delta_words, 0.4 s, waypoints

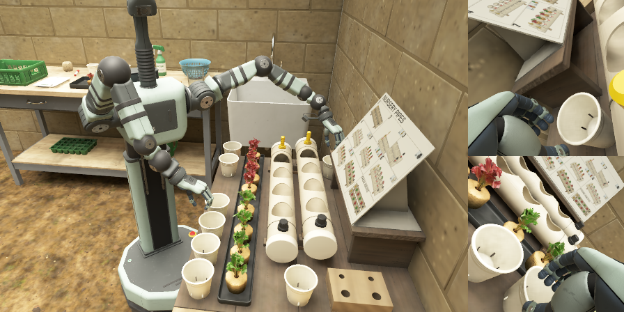R -108 674 857, 14 99 -2, 97 -14 -18, 32, tips 13 16 104, 17 61 105, 4 62 105, -10 62 102. L 433 662 1250, 9 99 -12, -56 15 82, 31, tips 13 -17 104, 18 -61 105, 4 -61 105, -10 -62 102. Base. Camera 796, 0 50 87, 100 0 0

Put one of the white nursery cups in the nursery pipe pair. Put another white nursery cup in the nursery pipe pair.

R right 6 down 8 near 19 cw 4 open 1t500500500i500500500m500500500r500500500 L left 17 down 13 near 10 cw 16 open 1t500500500i500500500m500500500r500500500 B500500500
